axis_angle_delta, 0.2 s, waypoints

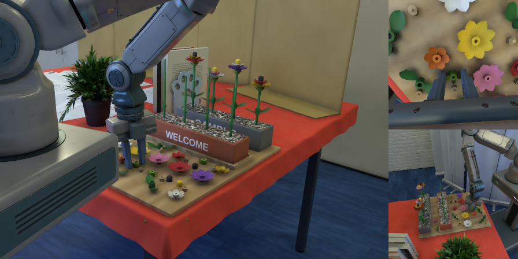R 411 -8 25, 8 -5 -100, 83 -55 9, 26. Base. Camera -351 -485 442, 86 37 -34, 40 -91 4

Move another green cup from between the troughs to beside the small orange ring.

position: 0.1 -0.1 -0.1; gripper: 3.6
base: 0.0 0.0 0.0
